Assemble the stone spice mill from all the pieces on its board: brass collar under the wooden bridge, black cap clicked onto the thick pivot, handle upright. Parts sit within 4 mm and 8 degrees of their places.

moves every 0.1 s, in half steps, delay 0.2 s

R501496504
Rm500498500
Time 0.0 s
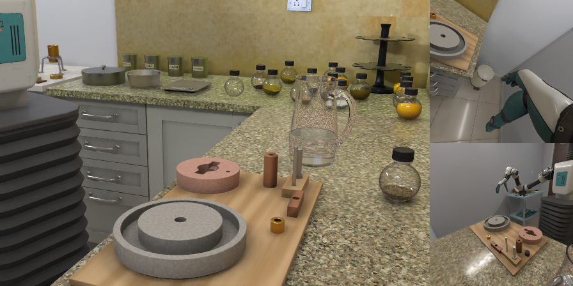C517 R404545394500600500579500439096t515488623i521606624m504606625r487607622l472604602e331554426

Ri498500500m500481499r500489501l500498501
Ri496500500m500456485r500458494l502476507
Ri495500500m502446462r502437467l506446496
Rm502461457r503451448l507440468
Ri498500500m502484471l505464455
Rl501490466
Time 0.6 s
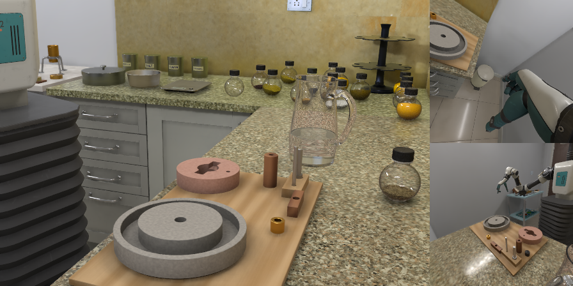C517 R404545394500600500579500439079t515488623i517606624m504559608r488560612l474574609e331554426

Rm500499494l500501485
Rm500500495r500500498
Rr500501496l500501497 B500502505
Rr500501496 B500508516
R503496503r500500498 B501517533
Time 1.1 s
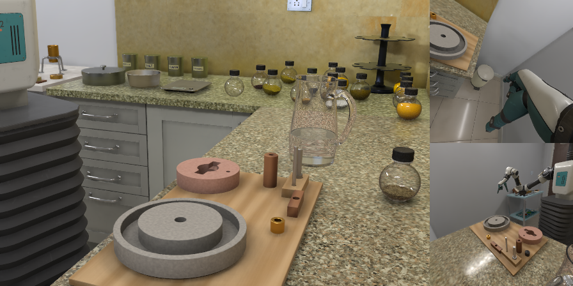C517 R404545394500600500579500439072t515488623i515606624m506543576r490539570l479539561e331554426

Rr500500499 B501525548
B501531561
B500534569
B500536572
B500536572
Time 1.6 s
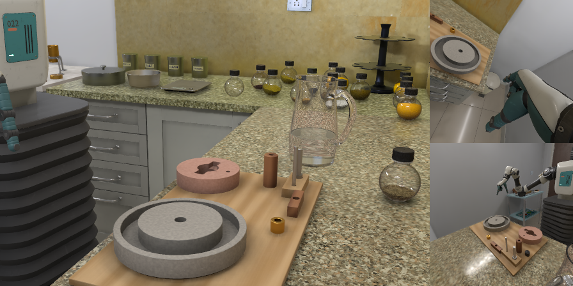C517 R428545407500600500587500450072t515488623i515606624m506544574r490540566l478539559e353554430

B501533568
B501528558
B501522545
B500515529
hold
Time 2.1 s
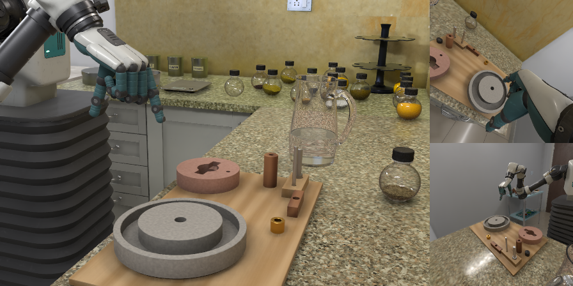C517 R470545443500600500597500474072t515488623i515606624m506544574r490540566l478539559e392553445

hold
hold
hold
hold
hold
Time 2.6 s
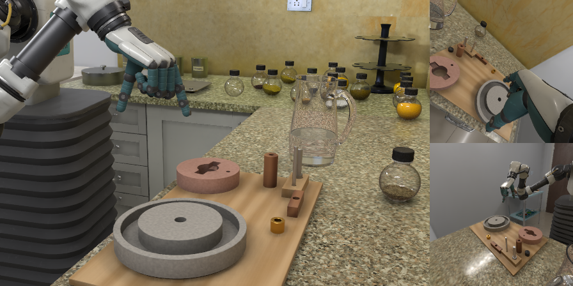C517 R474545447500600500597500477072t515488623i515606624m506544574r490540566l478539559e394553447

hold
hold
hold
R506516507t500505501i500495501
R515534513t500512502i500489502
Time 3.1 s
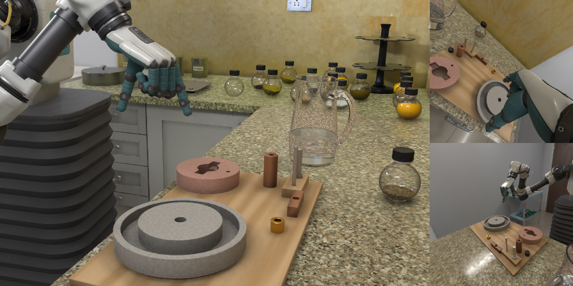C517 R475545448500600500597500477072t515488623i515606624m506544574r490540566l478539559e395554447

R534544523t500514501i500486501
R550538529500498500500t500512500i500487500
R565532538t500510500i500489500
R575526546498498500500t500512500i500488500
R586520555498498499500t500512500i500488500
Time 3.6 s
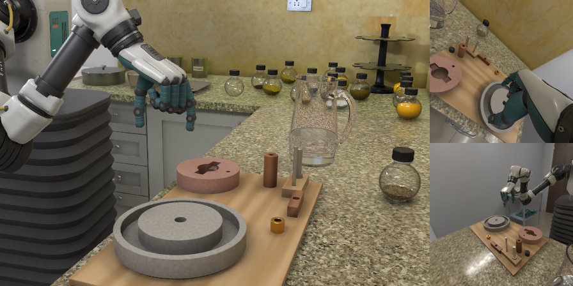C517 R480553451500600501597500478049t515503625i515590625m506544574r490540566l478539559e405565459

R595514559498496499500t500510500i500488500
R599510560t500509500i500488500
R599506558498498500500t500509500i500495500
R599504558498498500500t500510500i500494500
R599502558498496499500t500504499i500493499
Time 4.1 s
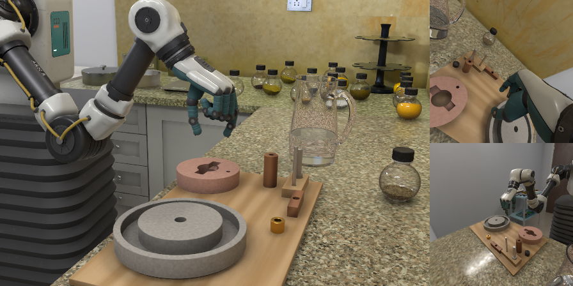C517 R502559464500600501598500480023t515519625i515571626m506544574r490540566l478539559e431569489

R599504560t501517495i502478494m500500497r500500498l501500498
R597506559500498498500t500508498i500493498m500500499r500500499l501500500
R597510559500498498500t501515496i502490496m500500498r500501498l500500498
R591520554500498498500t499492502i498512503m500500502r500500501l500500501
R584528548500498498500t499491503
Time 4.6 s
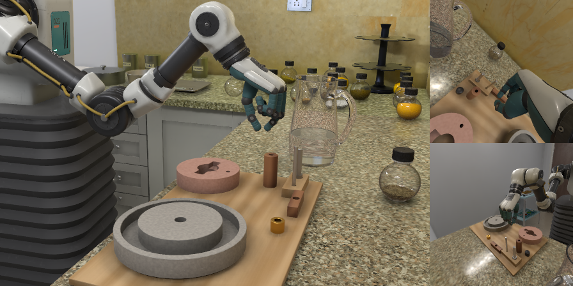C517 R527561478499600500599501483000t516536622i517553622m506544572r490540565l479539558e446559507

R558534533
R531532519
R510522506
hold
hold
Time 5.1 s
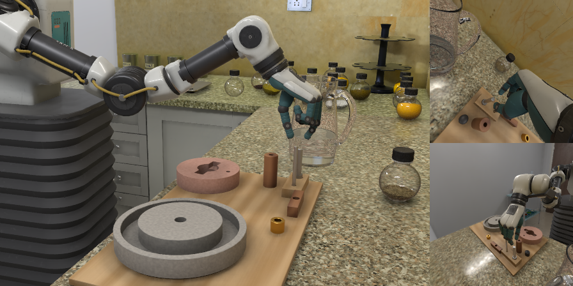C517 R544568488499600499599501484010t515529625i515564625m506544574r490540566l479539559e451550514

hold
R499496502
hold
hold
R497492505
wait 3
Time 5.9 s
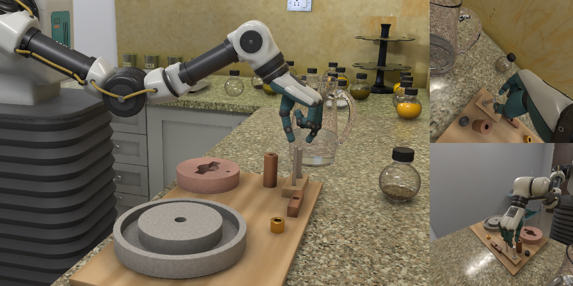C517 R545569488500600500599500484010t515529625i515565625m506544574r490540566l479539559e451551514

R499508502
R496520501
R496528501
R498526500t500507500i500496501
R499526502
R499524502t500506500i500494500
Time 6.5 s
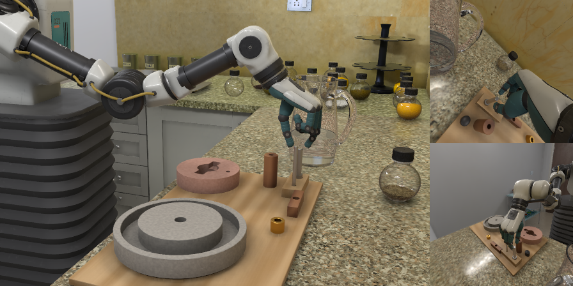C517 R544572488500600500599500484010t515529625i515565625m506544574r490540566l479539559e450553514

R499512502t500506500i501492500
R499504502t500505500i501494500
R497500503500498500500t501504498i501495498
Rt502510496i502490495m500500497r500501498l500500498
Rt502515494i503485493r500500497
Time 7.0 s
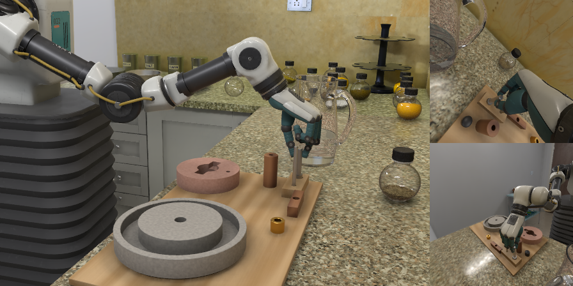C517 R545577488500600500599500484000t515536625i516559627m506544574r490540566l479539559e449554514

Rm500500497r500500497l501500497
Ri502486495m500500497r500500497
Rm500500497r500500497l501501498
R499494502t501513495m500500497r500500497l500500498
R499486502
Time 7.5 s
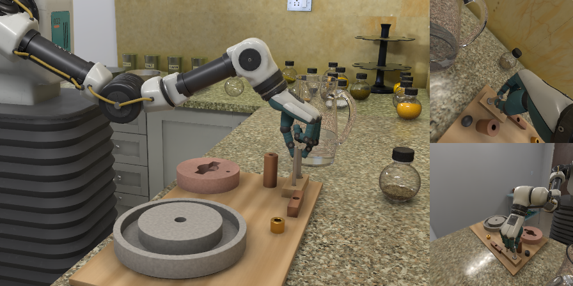C517 R544577488500600500599500485000t515537624i516558625m506544570r490540562l479539556e449555514

R499470502m500500497r500500497l500500498
R499450502
R498428500m500500497r500501498l500501498
R493410498
R485396489m500501497r499501499l500501499
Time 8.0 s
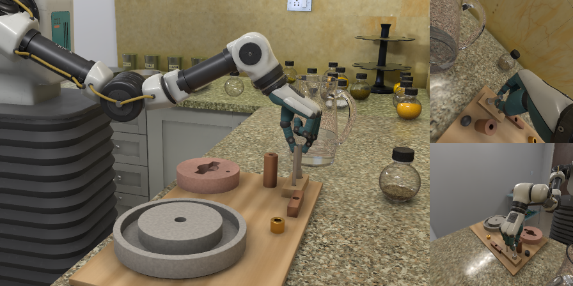C517 R544572488500600500599500485000t515537624i516558625m506544566r491540558l479540553e451552514

R473392476
R461398460
R445412443t502514496r500501499l500501499
R433436430
R423458420
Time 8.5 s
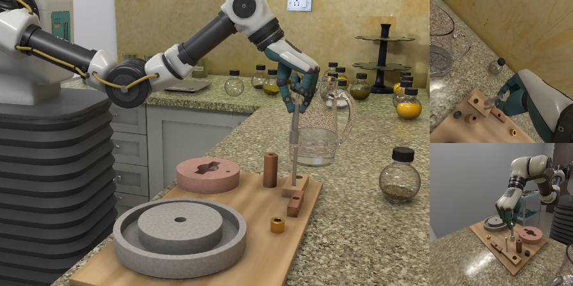C517 R540550484500600500599500485000t515537624i516558625m506545563r490541557l478541552e454545510

R420480417r500502499
R418494415
R420508415
R420516417
R420526419
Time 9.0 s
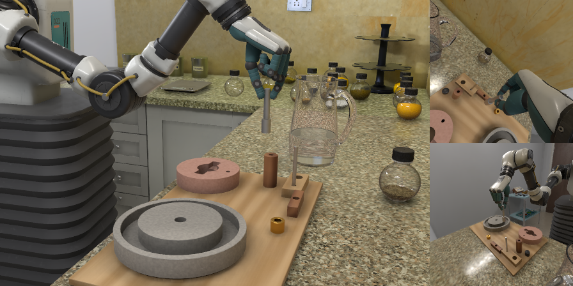C517 R520542461500600500599500485000t515537624i516558625m506545563r490543556l478542551e446550488

R420530419
R423538420
R425542421
R428548425
R431548428
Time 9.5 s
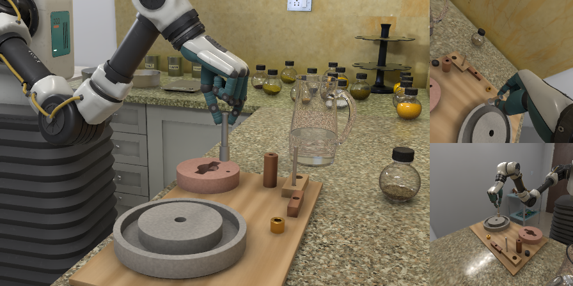C517 R503549442500600500599500485000t515537624i516558625m506545563r490543556l478542551e429557470

R443546442
R459540460
R476526479t503514495
R490510494500502500500
R498500500
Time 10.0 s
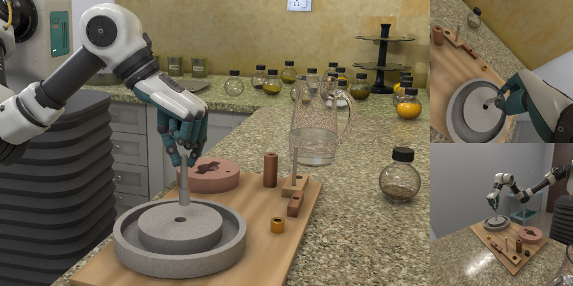C517 R488562426500600500599500485000t515537624i516558625m506545563r490543556l478542551e402558452

hold
hold
R498500500500500498500
R498504499
R498504500498500499500
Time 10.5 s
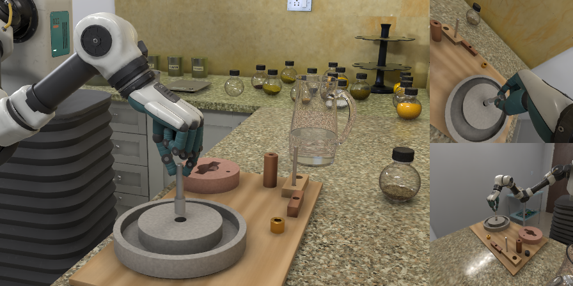C517 R487564425500600500599500484000t515537624i516558626m506545563r490543556l478542551e399557451

hold
hold
hold
hold
R499496502
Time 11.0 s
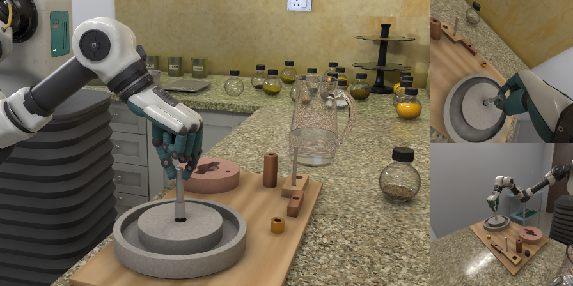C517 R487565424501600499599499484000t515537624i516558626m506545563r490543556l478542551e398558451

R499498502
R499500502
R499502502
R499502502
R499502502
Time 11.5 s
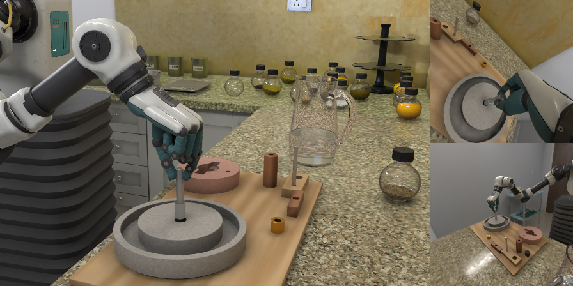C517 R487565424501600499599499484000t515537624i516558626m506545563r490543556l478542551e398558451

R499502502
R499502502
R499502502
R499502502
R499502502
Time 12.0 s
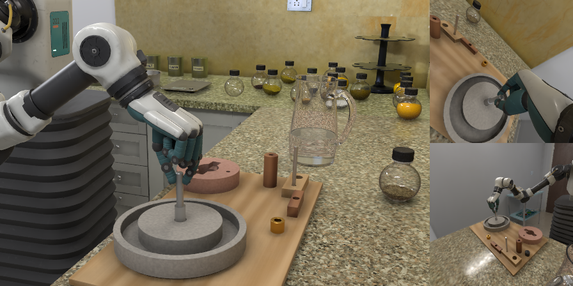C517 R487567424501600499599499484000t515537624i516558626m506545563r490543556l478542551e397559451

R499504502
R499504504
R499506504
R499508502
R499510502
